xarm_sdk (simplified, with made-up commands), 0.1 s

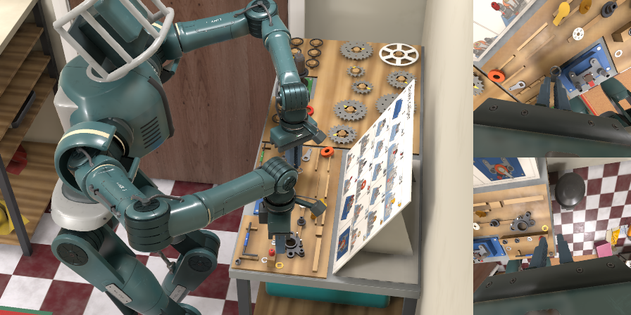R 461 -251 110, 0 0 -100, 10 -100 0, 20. L 453 57 74, 0 0 -100, -77 -64 0, 9. Base. Camera 630 -1411 1428, -16 73 -67, 98 17 -5
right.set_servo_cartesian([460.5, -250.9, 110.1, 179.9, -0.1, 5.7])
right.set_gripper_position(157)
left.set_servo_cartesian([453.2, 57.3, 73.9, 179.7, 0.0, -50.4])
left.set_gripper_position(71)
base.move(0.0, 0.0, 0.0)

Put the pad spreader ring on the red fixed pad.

right.set_servo_cartesian([460.4, -251.1, 110.3, 179.9, -0.1, 5.7])
left.set_servo_cartesian([421.9, 30.9, 88.7, 179.8, 0.0, -30.0])
left.set_gripper_position(0)
